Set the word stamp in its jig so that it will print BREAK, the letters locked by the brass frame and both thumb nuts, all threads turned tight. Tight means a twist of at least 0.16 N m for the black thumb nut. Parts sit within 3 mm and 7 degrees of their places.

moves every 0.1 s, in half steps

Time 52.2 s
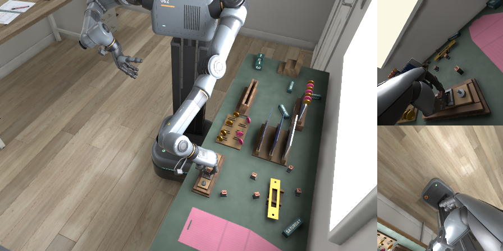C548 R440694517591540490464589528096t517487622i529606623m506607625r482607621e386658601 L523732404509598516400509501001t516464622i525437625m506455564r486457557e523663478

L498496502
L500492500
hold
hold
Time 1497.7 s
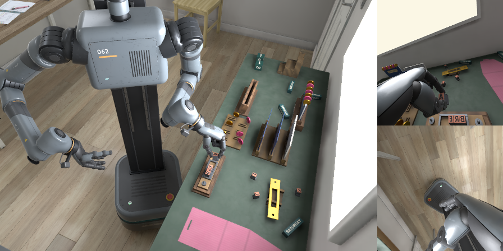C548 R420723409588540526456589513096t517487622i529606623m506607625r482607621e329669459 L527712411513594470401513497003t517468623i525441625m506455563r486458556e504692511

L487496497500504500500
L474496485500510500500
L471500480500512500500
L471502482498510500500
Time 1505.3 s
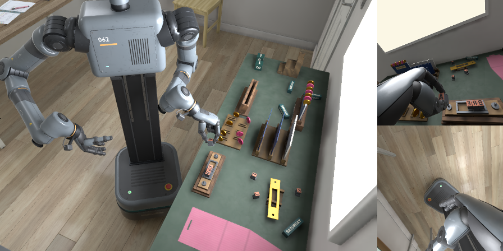C548 R417723426588540525456589512096t517487622i529606623m506607625r482607621e326669476 L523712428513594469401513498003t517468623i525441625m506455563r486458556e499692529

B525500500
B537500500
B539500500
L503504493 B530500500
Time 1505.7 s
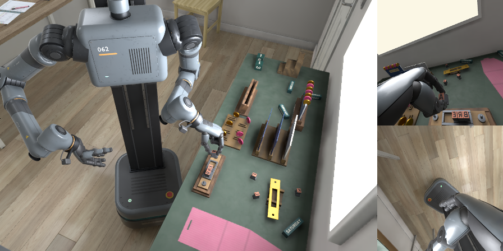C548 R420723409588540526456589513096t517487622i529606623m506607625r482607621e329669462 L526712411513594470401513498003t517468623i525441625m506455563r486458556e501692515

B515500500
hold
hold
hold
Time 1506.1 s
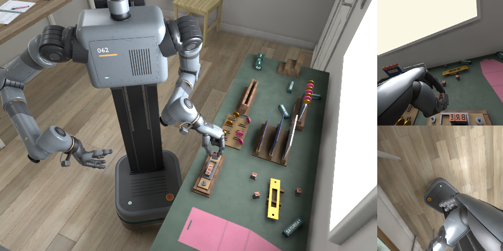C548 R420722410588540525456589512096t517487622i529606623m506607625r482607621e330669458 L526711412514594469401513497003t517468623i525441625m506455563r486458556e502692511

hold
hold
hold
hold
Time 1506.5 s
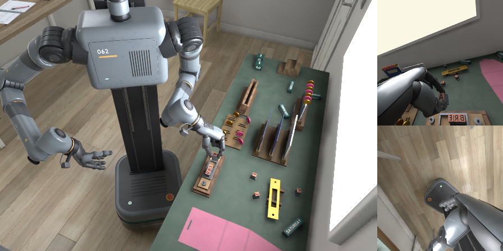C548 R420723409588540526456589512096t517487622i529606623m506607625r482607621e330669458 L527712411513594470401513498003t517468623i525441625m506455563r486458556e502692512

hold
hold
L503498487
L505496478500500502500
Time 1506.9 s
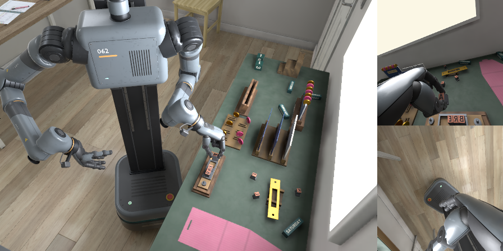C548 R420723409588540526456589512096t517487622i529606623m506607625r482607621e330669459 L527711409513594470401513498003t517468623i525441625m506455563r486458556e502692510

L506500474e515514468
L507502476498498500500e520510473
L505502485
hold
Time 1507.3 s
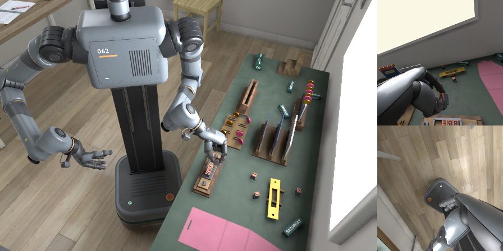C548 R420723409588540526456589512096t517487622i529606623m506607625r482607621e330669459 L528712405513594469401513497003t517468623i525441625m506455563r486458556e505695505

L500500500
hold
B499500500
B490500500
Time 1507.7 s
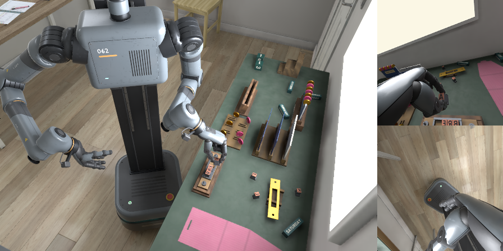C548 R420723409588540526456589513096t517487622i529606623m506607625r482607621e330669459 L528712405513594469401513497003t517468623i525441625m506455563r486458556e505695505

B476500500
B464500500
B461500500
B469500500
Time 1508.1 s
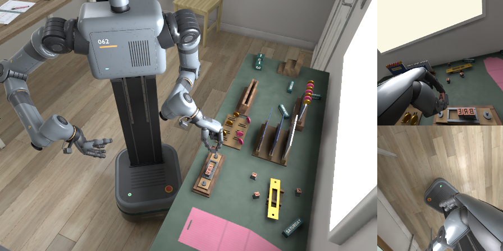C548 R417722425588540525456589512096t517487622i529606623m506607625r482607621e327669472 L525711421513594469401513497003t517468623i525441625m506455563r486458556e502695518

B485500500
hold
hold
hold
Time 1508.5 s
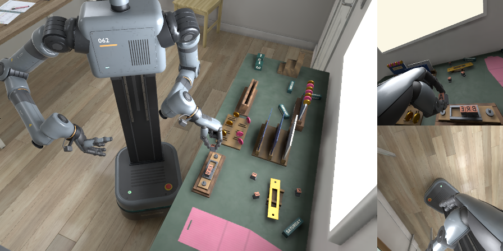C548 R417723425588540526456589513096t517487622i529606623m506607625r482607621e326669476 L525712421513594469401513497003t517468623i525441625m506455563r486458556e502695522

hold
hold
hold
hold
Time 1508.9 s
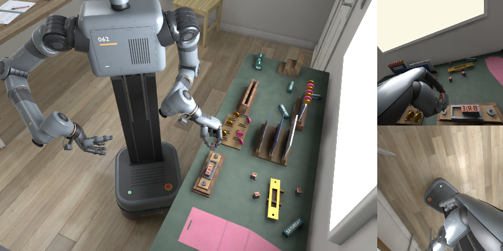C548 R417723426588540525456589512096t517487622i529606623m506607625r482607621e326669476 L525712422513594469401513497003t517468623i525441625m506455563r486458556e501695522

L499500506
L497496521502500502500
L497498530502500500500
L498502527
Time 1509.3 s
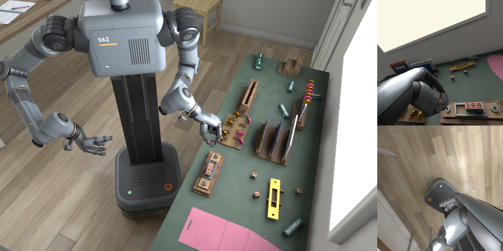C548 R417723426588540526456589512096t517487622i529606623m506607625r482607621e327669476 L525712427513594470401513497003t517468623i525441625m506455563r486458556e501693526

L497502515
hold
hold
hold
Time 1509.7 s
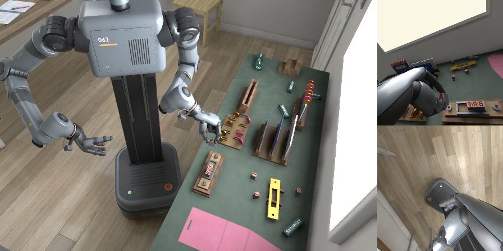C548 R417723426588540526456589512096t517487622i529606623m506607625r482607621e326669476 L524712428513594470401513497003t517468623i525441625m506455563r486458556e501692528

B501500500
B510500500
B524500500
B536500500
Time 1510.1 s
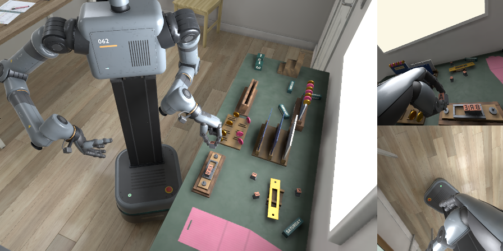C548 R418722420588540525456589512096t517487622i529606623m506607625r482607621e327669471 L525711422513594469401513497003t517468623i525441625m506455563r486458556e502692523

B539500500
B531500500
B516500500
hold
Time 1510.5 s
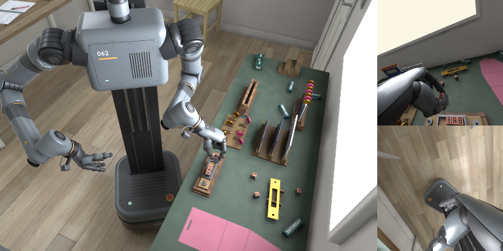C548 R421723407588540526456589513096t517487622i529606623m506607625r482607621e330669458 L528712409513595471401513497003t517468623i525441625m506455563r486458556e504692510

hold
hold
hold
L502504491500500500500
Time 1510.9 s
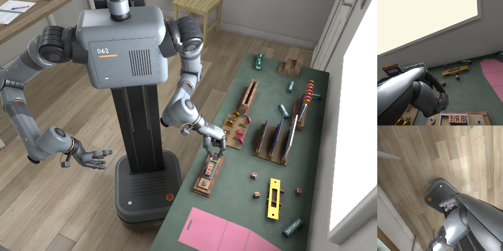C548 R420723408588540526456589513096t517487622i529606623m506607625r482607621e330669458 L527712410513595470401513497003t517468623i525441625m506455563r486458556e504692511

hold
hold
L487496497500504500500
L475496487500510500500
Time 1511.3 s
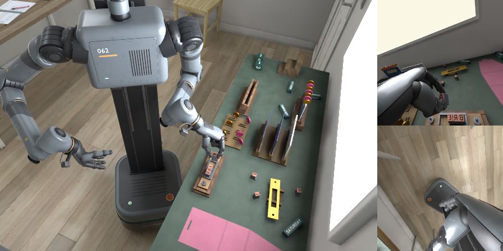C548 R420723409588540525456589512096t517487622i529606623m506607625r482607621e330669458 L526712410512594469401513499003t517468623i525441625m506455563r486458556e504692510

L469500482500512500500
L472502484498510500500
L484500491498506500500
hold
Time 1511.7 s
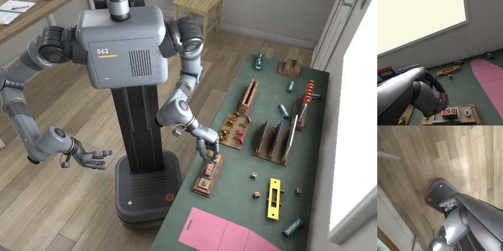C548 R420723409588540526456589512096t517487622i529606623m506607625r482607621e330669458 L521712407511594468401513505003t517468623i525441625m506455563r486458556e504693509

L500500500
hold
B500500501
B500500511
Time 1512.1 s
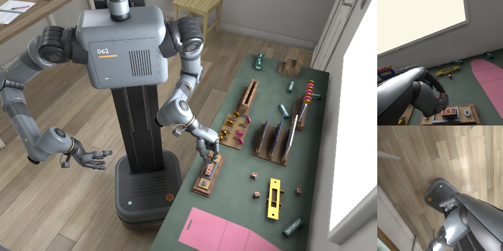C548 R420723408588540526456589512096t517487622i529606623m506607625r482607621e330669458 L521712407510594468401513505003t517468623i525441625m506455563r486458556e504693509

B500500529
R502500500 B500500547
B500500553
L502500502 B500500547
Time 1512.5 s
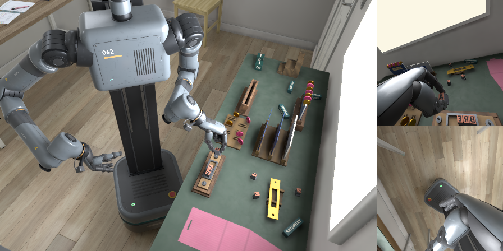C548 R431723406584540537455589506096t517487622i529606623m506607625r482607621e333669445 L531712419515594470401513491003t517468623i525441625m506455563r486458556e500693516

B500500532
L498498500t503484495
L498498498
hold
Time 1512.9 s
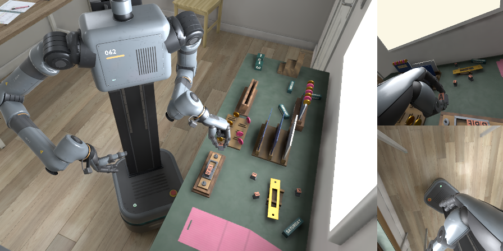C548 R434723406582540541455589505096t517487622i529606623m506607625r482607621e336669439 L533712422516594470402513488003t516468623i525441625m506455563r486458556e498693520

hold
hold
hold
hold
L504498509502498500500
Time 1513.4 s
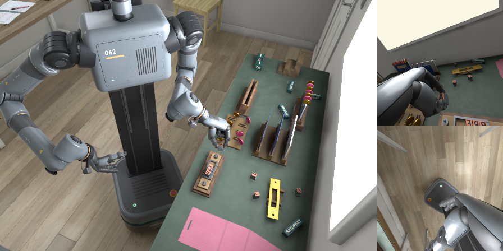C548 R434723406582540540455589505096t517487622i529606623m506607625r482607621e336669439 L533712422516594470402513488003t516468623i525441625m506455563r486458556e498693520

L506496519502496502500
L510498524500494500500
L510504524500494498500
L506504515
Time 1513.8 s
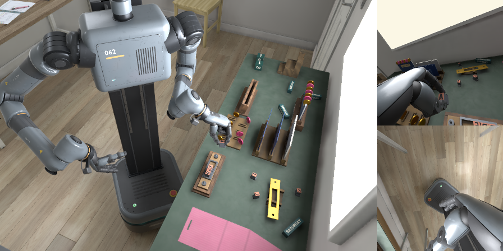C548 R434723406582540540455589505096t517487622i529606623m506607625r482607621e336669439 L535712427517594472402513484003t516468623i525441625m506455563r486458556e497691523

hold
hold
hold
B500500495
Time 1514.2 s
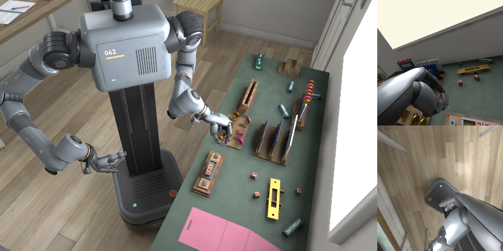C548 R434723406582540540455589505096t517487622i529606623m506607625r482607621e336669439 L535712427517594472402513484003t516468623i525441625m506455563r486458556e497691524

B500500480
B500500461
R498500500 L498498498 B500500448
B500500449
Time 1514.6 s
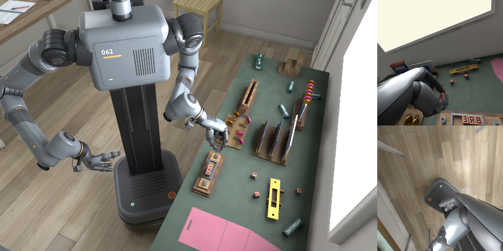C548 R426723407586540532455589509096t517487622i529606623m506607625r482607621e332669450 L529712418514594470401513494003t516468623i525441625m506455563r486458556e501691518

R498500500 B500500460
B500500478
L502502502
R504500499
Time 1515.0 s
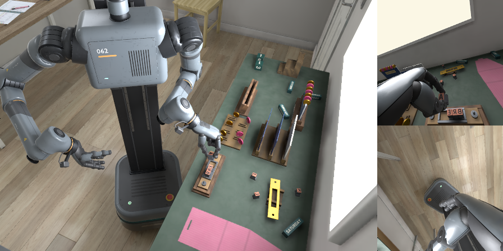C548 R420723409588540525456589513096t517487622i529606623m506607625r482607621e329669459 L523712411512594469401513502003t516468623i525441625m506455563r486458556e504691513

L502500502
hold
hold
hold
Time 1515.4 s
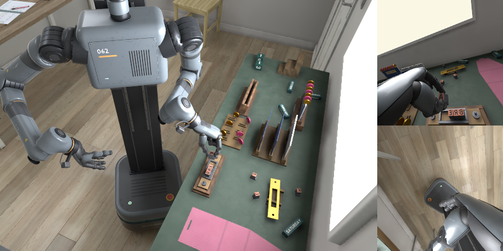C548 R420723408588540525456589513096t517487622i529606623m506607625r482607621e330669458 L524712412512594469401513501003t516468623i525441625m506455563r486458556e504691513

L506498488
L511498477500498502500
L514500472500496500500
L512502473500496500500
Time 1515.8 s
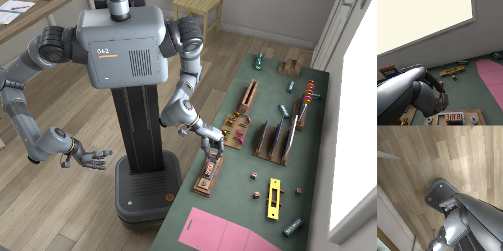C548 R420723408588540525456589513096t517487622i529606623m506607625r482607621e330669458 L526711408512594469401513500003t516468623i525441625m506455563r486458556e503693509

L509502484
hold
hold
hold
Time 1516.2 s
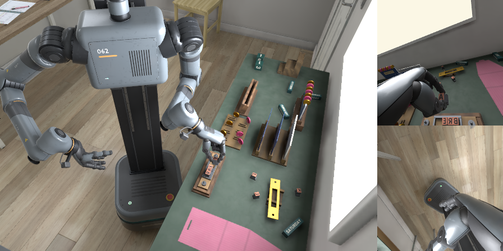C548 R420723408588540525456589513096t517487622i529606623m506607625r482607621e330669458 L527712406512594469401513499003t516468623i525441625m506455563r486458556e503694506

B499500500
B490500500
B476500500
L499496506498500498500 B464500500
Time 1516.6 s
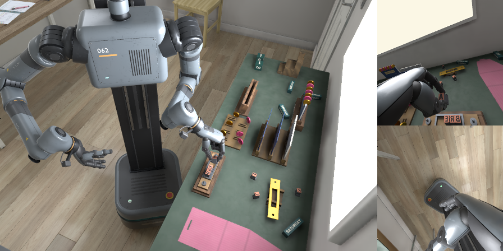C548 R420723412588540526456589513096t517487622i529606623m506607625r482607621e329669463 L526712409512595470401513499003t516468623i525441625m506455563r486458556e502694511

B461500500
B468500500
Lt505484495 B484500500
hold
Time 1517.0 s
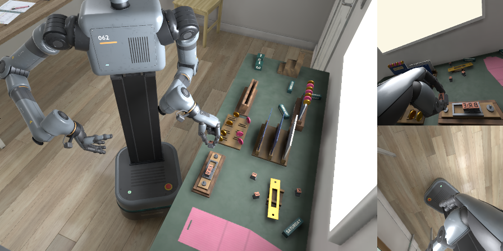C548 R417722428588540525456589512096t517487622i529606623m506607625r482607621e326669476 L523711425513594468401513499003t516468623i525441625m506455563r486458556e500694524

hold
hold
hold
hold
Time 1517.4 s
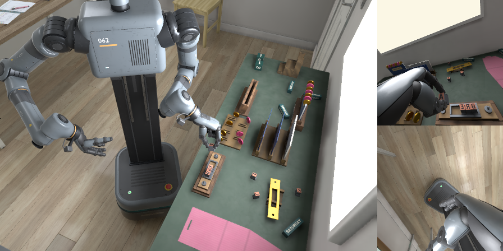C548 R417723425588540525456589513096t517487622i529606623m506607625r482607621e327669476 L524712423513594469401513499003t517468623i525441625m506455563r486458556e500694523

hold
hold
L501500506502500502500
L501496520502498502500
